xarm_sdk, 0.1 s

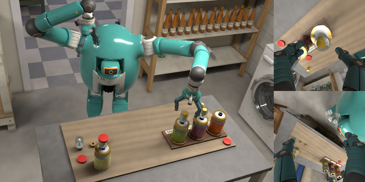R 284 -114 396, 0 0 -100, -85 53 0, 126, tips 0 -75 146, 12 74 147, -12 74 147. L 525 404 218, 0 -1 -100, -31 -95 1, 84, tips 0 51 145, 12 -50 147, -12 -50 146. Base. Camera 1677 14 1259, -77 8 -63, 3 99 10
right.set_servo_cartesian([283.5, -113.7, 396.3, -179.9, 0.0, -122.0])
right.set_gripper_position(850)
right.move_thumb(0.0, -74.9, 145.6)
right.move_index(11.5, 73.6, 146.7)
right.move_middle(-11.5, 73.6, 146.7)
left.set_servo_cartesian([525.4, 404.0, 217.9, 179.5, 0.1, -18.4])
left.set_gripper_position(567)
left.move_thumb(0.0, 51.3, 145.0)
left.move_index(11.5, -49.6, 146.5)
left.move_middle(-11.5, -50.2, 146.4)
base.move(0.0, 0.0, 0.0)

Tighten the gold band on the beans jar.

right.set_servo_cartesian([283.5, -113.7, 396.2, -180.0, 0.0, -122.0])
left.set_servo_cartesian([538.2, 398.6, 191.6, 179.7, 0.0, -18.1])
left.set_gripper_position(571)
left.move_thumb(0.0, 51.8, 145.0)
left.move_index(11.5, -49.5, 146.5)
left.move_middle(-11.5, -50.6, 146.3)
base.move(0.0, -0.1, 0.0)
